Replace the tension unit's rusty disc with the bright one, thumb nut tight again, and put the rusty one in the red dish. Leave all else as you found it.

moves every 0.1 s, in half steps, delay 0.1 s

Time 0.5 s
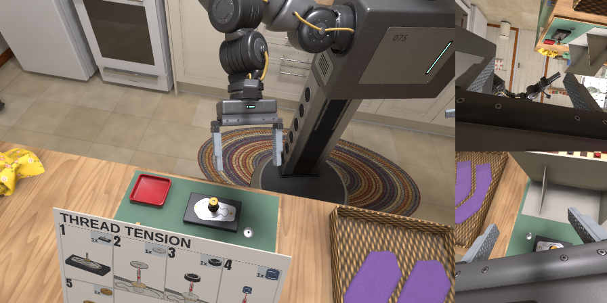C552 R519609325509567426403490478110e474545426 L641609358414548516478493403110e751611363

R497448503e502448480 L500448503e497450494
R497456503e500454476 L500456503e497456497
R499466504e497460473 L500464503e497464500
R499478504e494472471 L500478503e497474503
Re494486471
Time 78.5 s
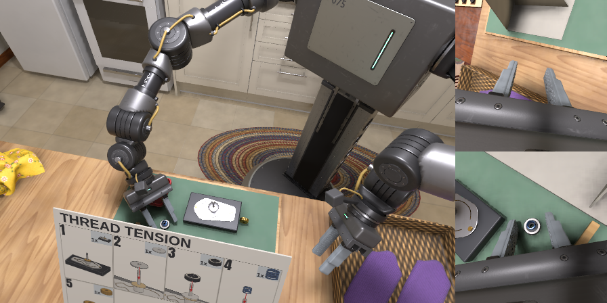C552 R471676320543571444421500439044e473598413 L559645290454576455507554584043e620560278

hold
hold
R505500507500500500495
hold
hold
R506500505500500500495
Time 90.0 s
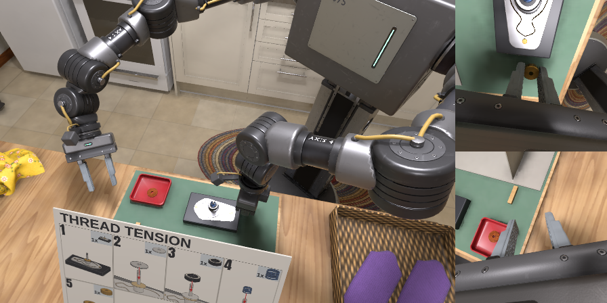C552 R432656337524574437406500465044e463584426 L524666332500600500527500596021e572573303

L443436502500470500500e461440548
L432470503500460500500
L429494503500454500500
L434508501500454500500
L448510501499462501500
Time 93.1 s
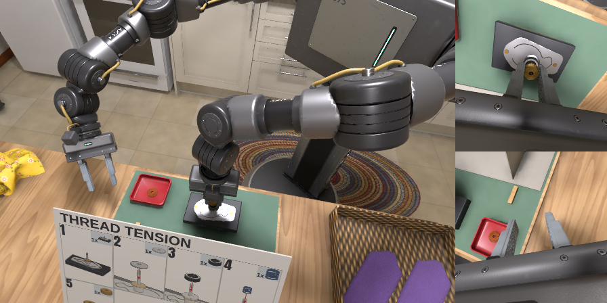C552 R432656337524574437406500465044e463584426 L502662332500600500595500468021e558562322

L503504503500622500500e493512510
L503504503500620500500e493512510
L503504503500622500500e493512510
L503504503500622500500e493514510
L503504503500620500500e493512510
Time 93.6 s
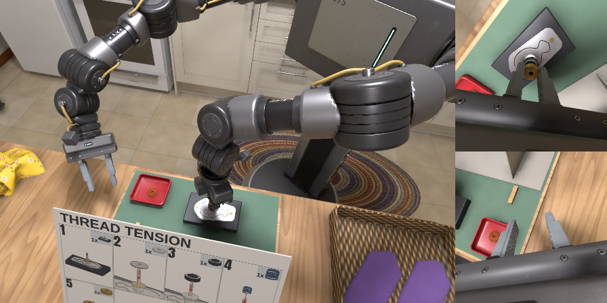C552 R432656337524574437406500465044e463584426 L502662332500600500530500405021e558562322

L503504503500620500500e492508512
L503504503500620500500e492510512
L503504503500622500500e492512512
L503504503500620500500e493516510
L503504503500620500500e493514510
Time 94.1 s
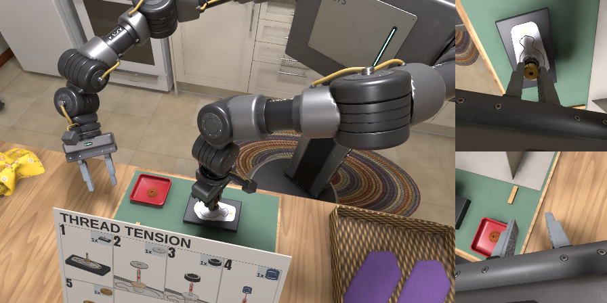C552 R432656337524574437406500465044e463584426 L502662332500600500426500433021e558562322

L503502503500622500500
L503502503500614500500e492494514
L503502503500574500500
L503502503500532500500
hold
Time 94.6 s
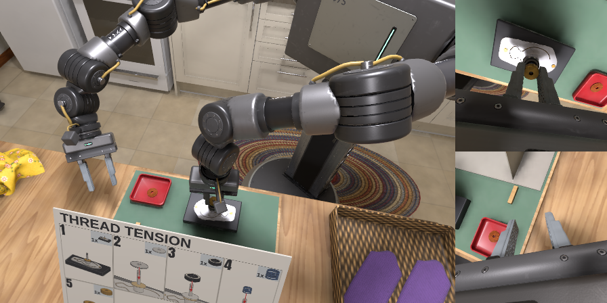C552 R432656337524574437406500465044e463584426 L502662332500600500401500512021e558560323

hold
L503502503500498500512
hold
hold
hold
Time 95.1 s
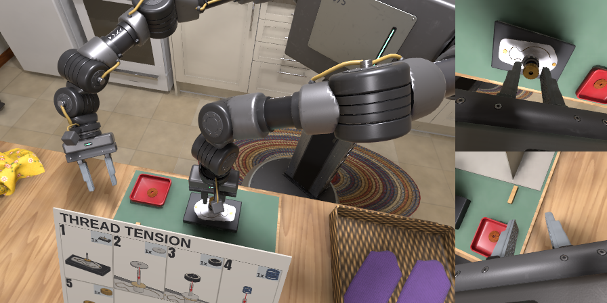C552 R432656337524574437406500465044e463584426 L502662332500600500401500512033e558560324

L504502501500492500500
L504502501500454500500
L504502501500412500500
L503502503500386500500
L504502501500378500500
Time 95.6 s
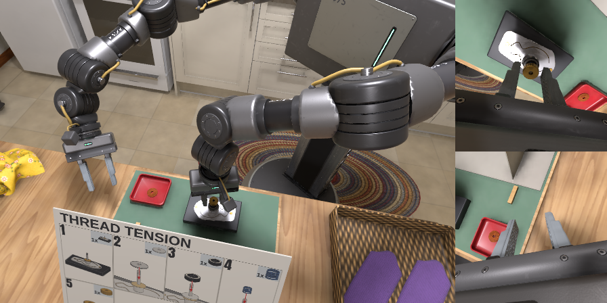C552 R432656337524574437406500465044e463584426 L502662332500600500404500473033e558562322

L504502501500378500500
L506502503499378499500
L506502503499380499500
L506502503500380500500e495522506
Re516506471 L504502501500380500500e496508507
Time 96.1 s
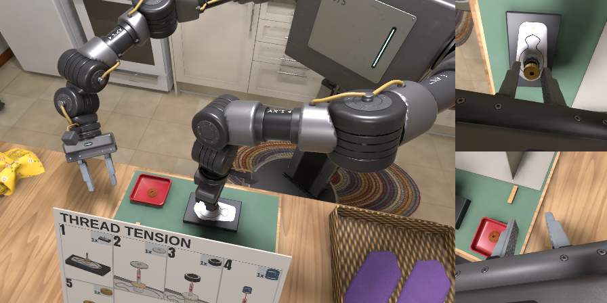C552 R432656337524574437406500465044e463584426 L502662332500600500476500403033e559570320

L504502501500380500500e493504510
L504504504499378499500e492508512
Re514506472 L501498501499380499500e492502512
L503502503500378500500e492504512
L504500501500380500500
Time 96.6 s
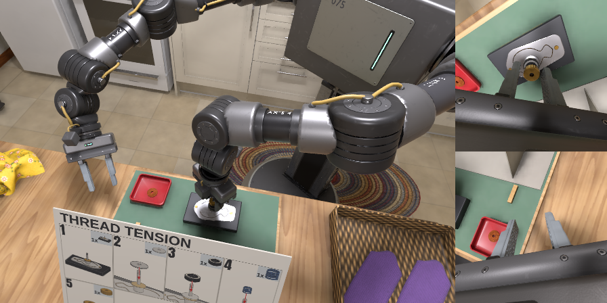C552 R432656337524574437406501465044e463585427 L502662332500600500571500430033e559571320

L509506502500380500500e495512509
L506502503500380500500e492502509
L503500503499380499500e489500515
L503500503499380499500e491506516
L504500501500378500500e492506509
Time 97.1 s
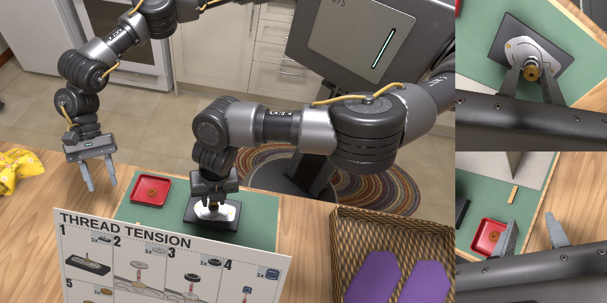C552 R432656337524574437406500465044e463584426 L502663332500600500596500526033e559571319

L504500501500378500500e495502509
Re516508471 L507504501500378500500e493504510
L504502504500380500500e491506510
L503500503500380500500e491504510
L507506504500380500500e492510509
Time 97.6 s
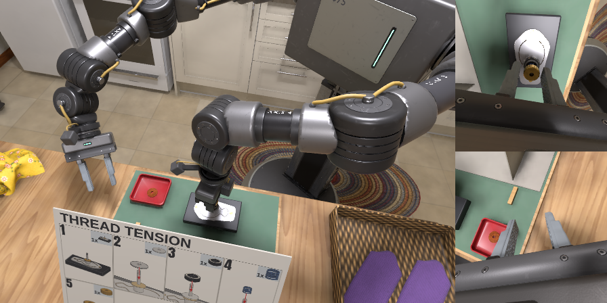C552 R432656337524574437406500465044e463584426 L502663332500600500515500599033e559571320

L504500501500380500500e495512509
L504500501500386500500
L504502501500424500500
L506504503500468500500
hold
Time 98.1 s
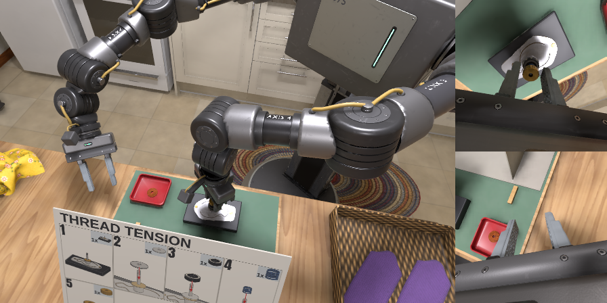C552 R432656337524574437406500465044e463584426 L502663332500600500444500583033e560574319

hold
L506500503500502500467
hold
L504500501
hold
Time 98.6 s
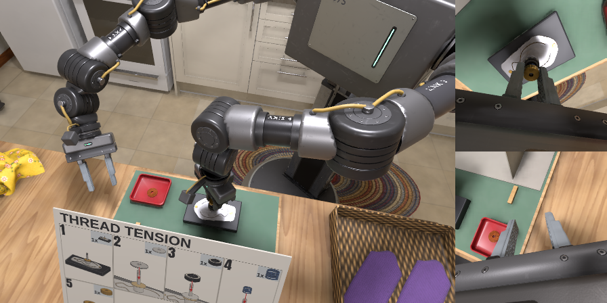C552 R432656337524574437406500465044e463584426 L502663332500600500444500583022e560574319

L503500503500506500500
L503500503500546500500
L503500503500590500500e489480517
L503500503500616500500
L503500503500620500500
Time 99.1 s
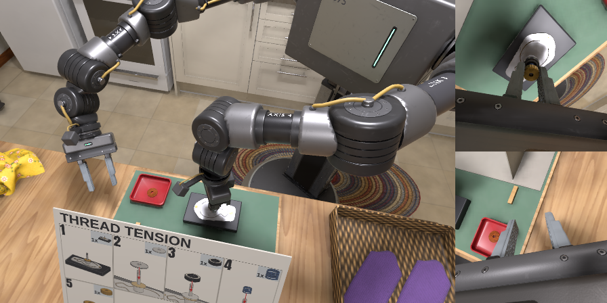C552 R432656337524574437406500465044e463584426 L502663332500600500481500598021e559572319

L503500503500620500500
L503500503500620500500e488474522
L503500503500622500500
L503500503500622500500e491490516
L503500503500620500500e493502510
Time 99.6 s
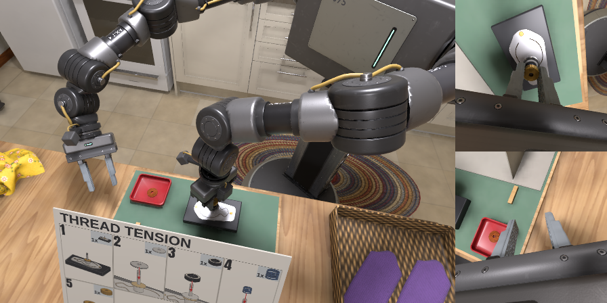C552 R432656337524574437406500465044e463584426 L502663332500600500575500566021e558564322

L503500503500620500500e495508506
L503500503500622500500e495510506
L503500503500622500500e495510506
L503500503500620500500e493506510
L503500503500620500500e493506510
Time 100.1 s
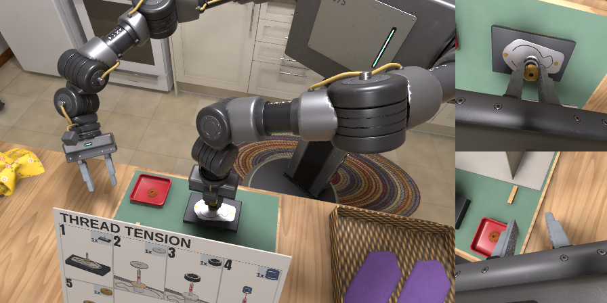C552 R432656337524574437406500465044e463584426 L502663332500600500595500468021e558564322

L503500503500622500500e496510504
L503500503500620500500e496512504
L503500503500620500500e493506510
L503500503500622500500e493504510
L503500503500622500500e493506510
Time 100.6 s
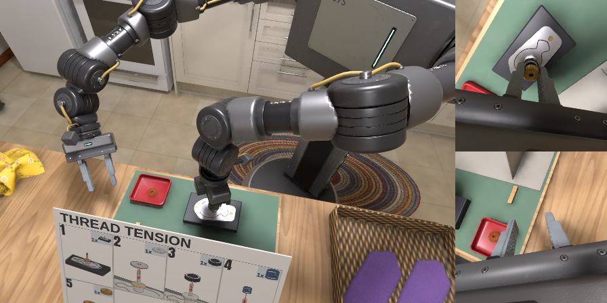C552 R432655337524574437406500465044e463584426 L502663332500600500521500402021e558564322

L503500503500622500500e495510509
L503500503500620500500e496510504
L503500503500622500500e495510509
L503500503500620500500e493508510
L503500503500622500500e493510510
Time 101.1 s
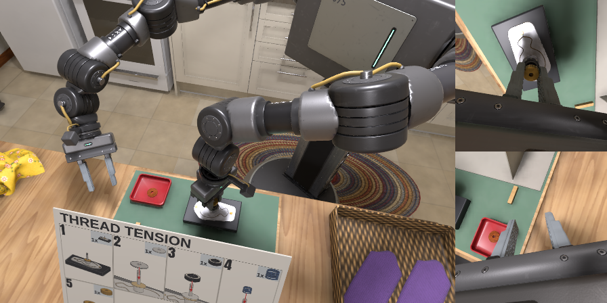C552 R432656337524574437406500465044e463584426 L502663332500600500425500433021e558563322

L503500503500620500500e493508510
L503500503500614500500
L503500503500574500500
L503500503500532500500
hold
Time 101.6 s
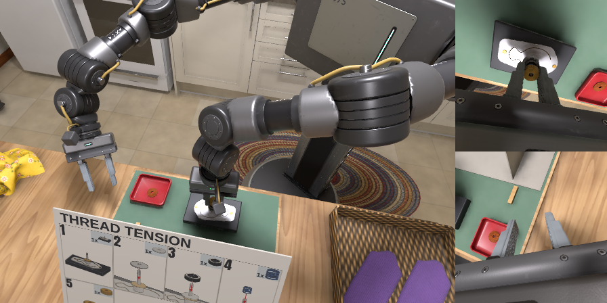C552 R432656337524574437406500465044e463584426 L502663332500600500401500512021e558561323

hold
L503500503500498500512
hold
hold
hold
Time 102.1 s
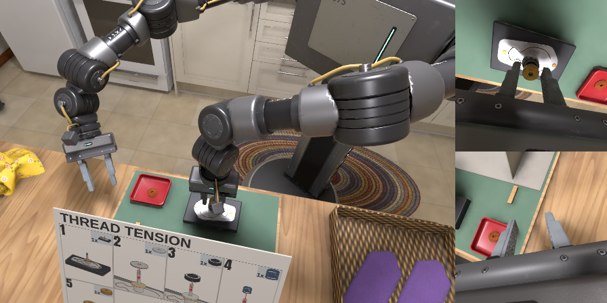C552 R432656337524574437406500465044e463584426 L502663332500600500401500512033e558561323

L504502501500492500500
L504502501500454500500
L504502501500412500500
L506502500499386499500
L506502500499380499500
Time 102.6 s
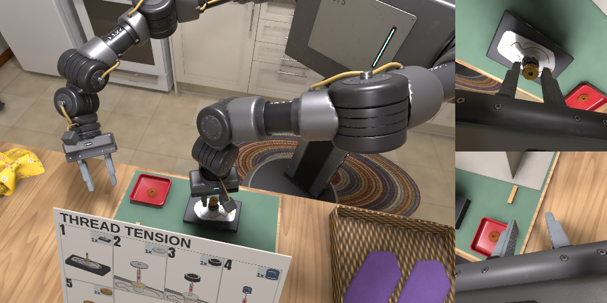C552 R432656337524574437406500465044e463584426 L502663332500600500404500473033e558564322

L504500501500378500500
L504502504500378500500
L506502503500378500500
L506502503500380500500e495520506
L504502501500380500500e493506510
